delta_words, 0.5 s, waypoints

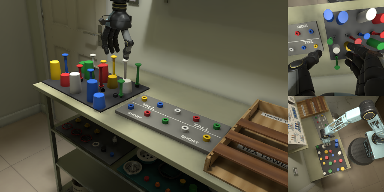R -100 308 1070, -2 100 2, -69 -3 73, 75, tips 0 -56 176, 30 42 178, 0 42 178, -30 42 178. Camera 540, 3 44 90, 100 -6 0

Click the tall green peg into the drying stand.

R right 27 down 17 away 32 tipaway 1 cw 2 tipleft 1 close 30t500521500i500489500m500489500r500489500
